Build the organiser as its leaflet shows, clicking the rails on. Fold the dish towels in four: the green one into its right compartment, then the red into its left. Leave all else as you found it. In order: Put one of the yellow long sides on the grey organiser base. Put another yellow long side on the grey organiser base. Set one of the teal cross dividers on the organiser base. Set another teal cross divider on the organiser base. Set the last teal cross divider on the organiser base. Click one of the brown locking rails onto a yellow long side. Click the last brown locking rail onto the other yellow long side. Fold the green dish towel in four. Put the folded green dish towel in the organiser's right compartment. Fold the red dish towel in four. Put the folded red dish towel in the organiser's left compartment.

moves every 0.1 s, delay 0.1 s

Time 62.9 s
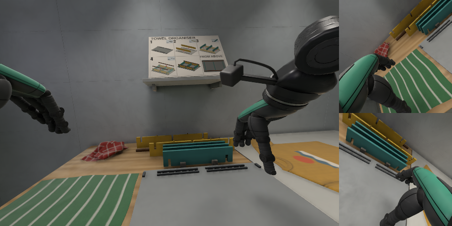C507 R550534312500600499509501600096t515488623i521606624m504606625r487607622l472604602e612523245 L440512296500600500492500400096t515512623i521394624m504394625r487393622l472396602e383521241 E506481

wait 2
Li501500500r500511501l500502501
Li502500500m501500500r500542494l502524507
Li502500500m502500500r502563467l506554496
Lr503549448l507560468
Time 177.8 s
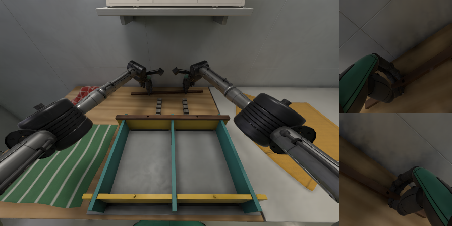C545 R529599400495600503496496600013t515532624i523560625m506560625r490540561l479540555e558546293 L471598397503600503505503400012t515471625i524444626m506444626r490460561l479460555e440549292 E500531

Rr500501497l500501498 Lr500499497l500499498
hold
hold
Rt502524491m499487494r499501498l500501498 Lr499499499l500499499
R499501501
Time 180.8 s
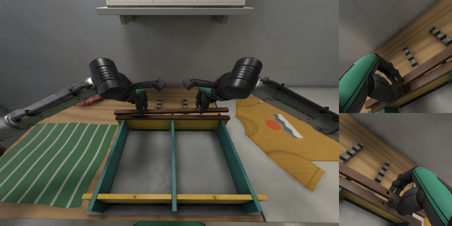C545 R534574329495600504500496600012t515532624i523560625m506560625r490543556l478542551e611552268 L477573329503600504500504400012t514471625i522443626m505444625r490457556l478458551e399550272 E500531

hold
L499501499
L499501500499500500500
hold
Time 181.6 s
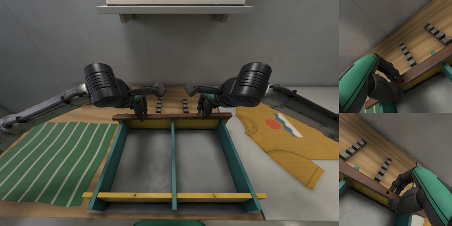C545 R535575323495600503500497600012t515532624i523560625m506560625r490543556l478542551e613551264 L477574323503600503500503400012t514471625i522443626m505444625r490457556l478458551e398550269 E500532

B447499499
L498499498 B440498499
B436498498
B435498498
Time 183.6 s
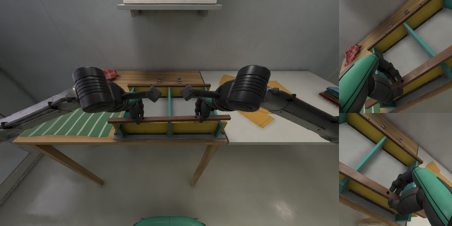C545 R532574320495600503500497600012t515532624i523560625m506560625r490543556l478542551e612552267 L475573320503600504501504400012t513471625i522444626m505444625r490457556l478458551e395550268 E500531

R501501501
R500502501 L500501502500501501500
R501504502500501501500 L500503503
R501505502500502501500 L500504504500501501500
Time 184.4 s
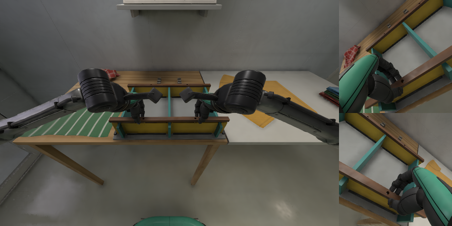C545 R532577321495600503501497600012t515532624i523560625m506560625r490543556l478542551e611553266 L475575322502600504499504400012t513471625i522444626m505444625r490457556l478458551e395551268 E500531

R501506500 L500505500
R501505500 L500506500
R500505500 L500506500
R500504500
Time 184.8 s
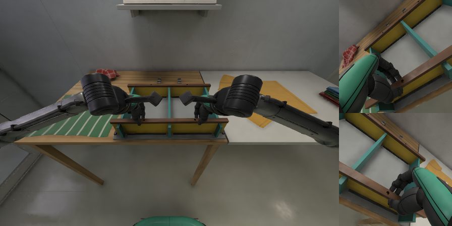C545 R532579321495600503501497600012t515532624i523560625m506560625r490543556l478542551e612554265 L475578322502600504499504400012t513471625i522444626m505444625r490457556l478458551e395552268 E500531

R500500500t501523491i499490496 L500500500500500500500
hold
hold
hold
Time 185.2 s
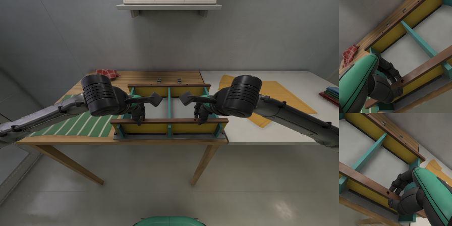C545 R532579321495600503501497600012t515532624i524559625m506560625r490543556l478542551e612554266 L475578322502600504499504400012t513471625i522444625m505444625r490457556l478458551e395552268 E500531

hold
R500500500
hold
R500502500 L499502500
R500504500 L499504500
R500505500 L499505500
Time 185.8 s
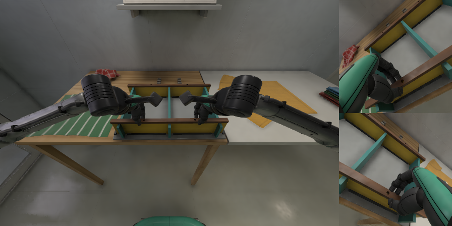C545 R532579322495600503501497600012t515532624i524559625m506560625r490543556l478542551e612554266 L475578322502600504499504400012t513471625i522444625m505444625r490457556l478458551e395552268 E500531

R500506500
L499506500
R500506500
L500507500
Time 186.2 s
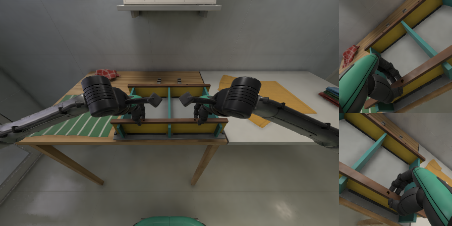C545 R532579322494600504501496600012t515532624i524559624m506559624r490543556l478542551e612555266 L475578323503600505499505400012t513471625i522444625m505444625r490457556l478458551e395552268 E500531

hold
hold
R500503500 L499503500
R500501500 L499500500
R500499500500500500500 L499498501t500472490i499514495
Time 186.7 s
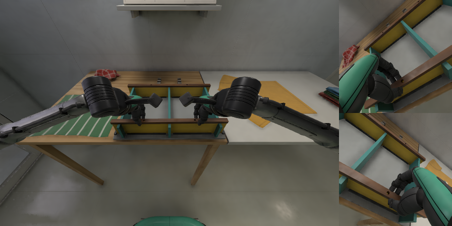C545 R532579322494600504501496600012t515532624i524559624m506559624r490543556l478542551e612555266 L475578323502600504499504400012t513471625i522444625m505444625r490457556l478458551e395552268 E500531

R500497500 L499496500
R500497500 L499496500
R500497500 L500496500
hold
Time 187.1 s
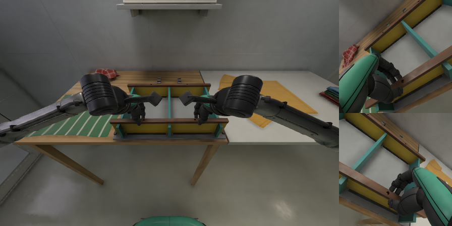C545 R532579321495600503501497600012t515532624i524559624m506559624r490543556l478542551e612554265 L475577322502600504499504400012t513471625i523444626m505444625r490457556l478458551e395552267 E500531

hold
hold
R500500500t502524491i498491497m499486493 L500501499
R500502500t502518494i498493498m499489495 L500502499t500478493i498510496m500509496
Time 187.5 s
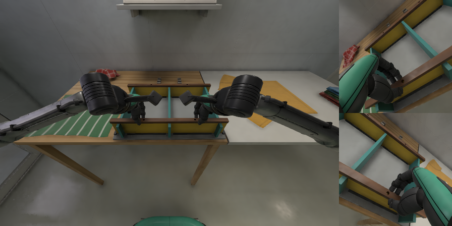C545 R532578321495600504501496600012t515532624i524559624m506559624r490543556l478542551e612554265 L475577322502600504499504400012t513471625i524444626m505444625r490457556l478458551e395552268 E500531

Rt500506498i500498499m500496498 Lt500493499i499504499m500503499
Rt500499500i501500500m500501500 Lt500501500i500499500m500499500
Rt500499500i500501500 Lt500501500i500499500
Rt500499500i500502500m500502500 L500500500t500501499i500498499m500498499
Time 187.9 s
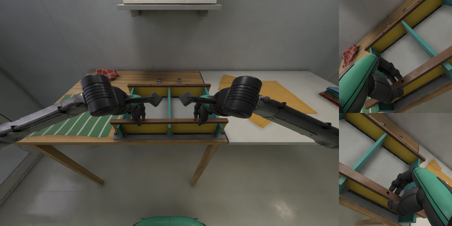C545 R532579322495600504501496600016t515530624i525560625m507561625r490543556l478542551e612555265 L475578322502600504499504400016t513473625i523442626m505442626r490457556l478458551e395552267 E500531

Rt500499500i500503500m500502500 Lt500502500i500498500m500498500
Rt500495500i500506500m500506500r500499501l500499501 Lt500504500i500493500m500493500r500501501l500501501
R500500499t500492500i500509500m500510500r500499502l500500503 Lt501508500i500488500m500488500r500500503
Ri499508500r500498506l500499504 Lt501506500i500488500m501488500r500502506l500501504
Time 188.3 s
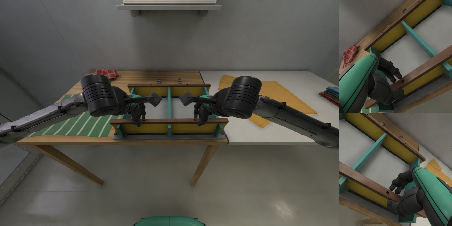C545 R532579322494600504502496600024t515527624i524565625m507565625r490543556l478541552e612555265 L475578322502600504499504400024t513476625i523437626m505437626r490457557l478459551e395552267 E500531

Rr500499504l501497504 Lt501502500m501493500r500501503
Rr500499507l501498505 Lt501499500i500497500r500503504l501501506
Rr500499505 Lr500502504l501500503
Rr500499503 Ll500500503
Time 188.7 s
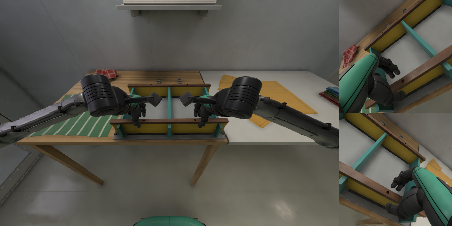C545 R532579321494600504502496600035t515521624i524572625m507572625r490541563l478539558e612555265 L475578322502600504499504400037t515480625i523427626m506428625r490460562l478460557e395552267 E500531

Rr500500502l500500501 Ll500500502
Rr500500501 Lr500499501
Lr500499501
R500498500 L500497500l501501501
R500490500 L500488500r500500501
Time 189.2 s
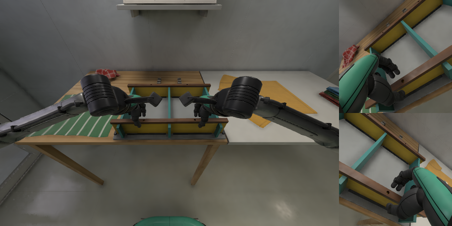C545 R532579321494600504501496600036t515521624i524572625m507572625r490540566l478539559e612555265 L475578322502600504499504400037t515479625i523427626m506428625r490460565l478460559e395552267 E500531

R501480500 L499478500500501501500
R504472501500498500500 L494471501499504501500
R508470502499495499500 L489472503499508501500
R513478503499490498500 L483481505499513501500
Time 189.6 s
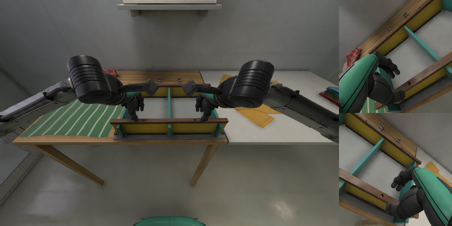C545 R533570322494600504500496600036t515521624i524572625m507572625r490540566l478539559e611552267 L473568323502600503495503400037t515479625i523427626m506428625r490460566l479461560e395549269 E500531

R516489504499486498500 L480492505499518501500
R518495506500484498500 L478498506498519501500
R519497506500484498500 L478500506499519501500
R520498506499484498500 L481500505499515500500
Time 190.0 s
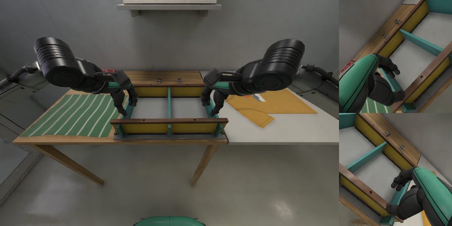C545 R540566324497600502480497598036t515521624i524572625m507572625r490540566l478539559e616548262 L465565325500600501471501404037t515479625i523427626m506428625r490460566l479461560e389546262 E500531

R520498506499484498500 L486500504499511500500
R516498505500487498500 L492500502499506500500
R512499504500491499500
R506499502500495500500
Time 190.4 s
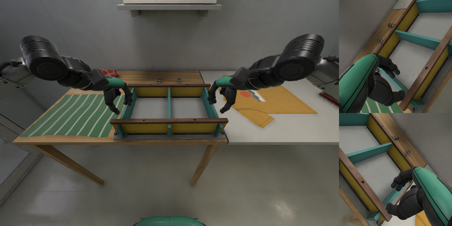C545 R547565326500600501460499592036t515521624i524572625m507572625r490540566l478539559e621546256 L460565326500600500458500409037t515479625i523427626m506428625r490460566l479461560e385544256 E500531

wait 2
R500500500
hold
B500504500
B501512500
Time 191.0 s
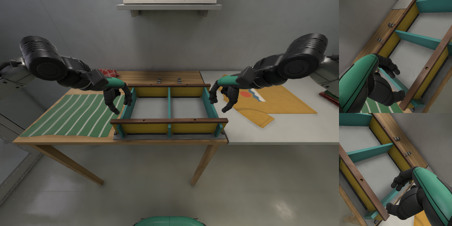C545 R548565326499600501457499591036t515521624i524572625m507572625r490540566l478539559e622546255 L460565326500600500458500409037t515479625i523427626m506428625r490460566l479461560e385544256 E500531

B501521500
B501529501
B501537501
B502544501
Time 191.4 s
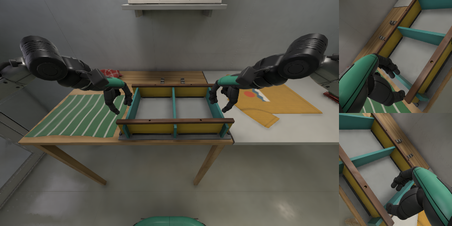C545 R548565326499600501458499591036t515521624i524572625m507572625r490540566l478539559e622546254 L460565326500600500458499409037t515479625i523427626m506428625r490460566l479461560e385544256 E500531

B502551501
B502557502
B502562502
B503565502
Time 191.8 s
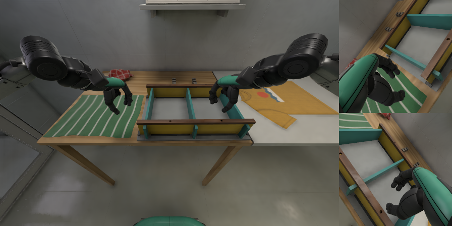C545 R548565326499600501458499591036t515521624i524572625m507572625r490540566l478539559e621546254 L460565326500600500458499409037t515479625i523427626m506428625r490460566l479461560e384544256 E500531

B503568501
B503570501
B502570502
B503569502
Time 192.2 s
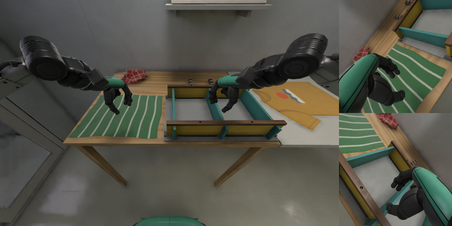C545 R548565326499600501458499591036t515521624i524572625m507572625r490540566l478539559e622546254 L460565326500600500458500409037t515479625i523427626m506428625r490460566l479461560e385544256 E500531

B503568502
B503565501
B502560502
B502555502
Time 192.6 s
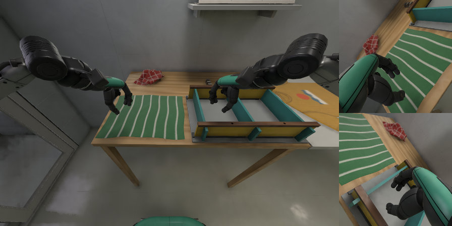C545 R548565326499600501458499591036t515521624i524572625m507572625r490540566l478539559e622546254 L460565326500600500458500409037t515479625i523427626m506428625r490460566l479461560e385544256 E500531

B502550501
B502543500
B501535501
B501527501
